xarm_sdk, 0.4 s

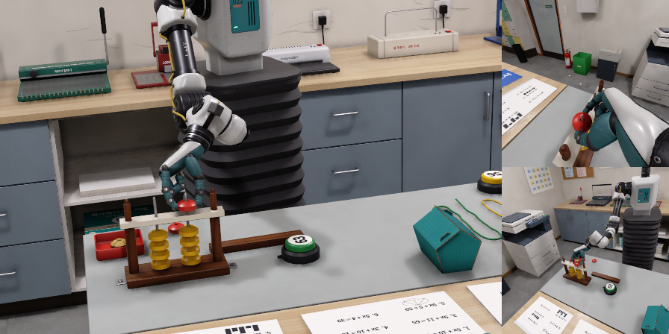R 632 -408 962, 58 -5 -81, -5 -100 3, 22, tips 14 21 124, 16 72 125, 6 45 63, -10 43 56, -22 42 51. Base. Camera 2211 -931 1590, -87 37 -32, 41 91 -6
arm.set_servo_cartesian([632.4, -407.7, 962.2, 177.9, -35.5, -1.6])
arm.set_gripper_position(197)
arm.move_thumb(14.4, 20.9, 124.2)
arm.move_index(15.7, 71.7, 125.2)
arm.move_middle(6.2, 44.7, 63.0)
arm.move_ring(-10.2, 42.7, 56.1)
arm.move_little(-22.0, 41.6, 50.7)
base.move(0.0, 0.0, 0.0)

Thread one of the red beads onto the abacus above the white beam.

arm.set_servo_cartesian([632.6, -407.6, 957.9, 177.9, -35.6, -1.7])
arm.set_gripper_position(250)
arm.move_thumb(14.2, 16.2, 124.2)
arm.move_index(15.9, 76.7, 125.2)
arm.move_middle(6.2, 44.7, 62.9)
arm.move_ring(-10.3, 43.0, 56.0)
arm.move_little(-21.6, 41.6, 50.6)
base.move(-0.1, -0.1, 0.0)
